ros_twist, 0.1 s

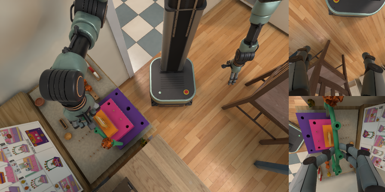R 510 -406 1063, 14 -17 -97, 65 -73 22, 6, tips 0 -11 144, 12 12 146, -12 12 145. L 144 333 625, -4 12 -99, -100 1 4, 126, tips 0 75 145, 12 -74 147, -12 -74 147. Base. Camera 600 -170 1592, -30 -6 -95, 0 100 -7

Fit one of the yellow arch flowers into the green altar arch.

right_twist: {linear: {x: 0.004, y: -0.003, z: -0.002}, angular: {x: 0.00, y: 0.00, z: 0.00}}
right_gripper: {position: 0.000}
right_thumb: {thumb_x: 0.000, thumb_y: 0.000, thumb_z: 0.000}
right_index: {index_x: 0.000, index_y: 0.000, index_z: 0.000}
right_middle: {middle_x: 0.000, middle_y: 0.000, middle_z: 0.000}
left_twist: {linear: {x: 0.000, y: 0.000, z: 0.000}, angular: {x: 0.00, y: 0.00, z: 0.00}}
left_gripper: {position: 0.126}
left_thumb: {thumb_x: 0.000, thumb_y: 0.000, thumb_z: 0.000}
left_index: {index_x: 0.000, index_y: 0.000, index_z: 0.000}
left_middle: {middle_x: 0.000, middle_y: 0.000, middle_z: 0.000}
cmd_vel: {linear: {x: 0.000, y: 0.000}, angular: {z: 0.00}}
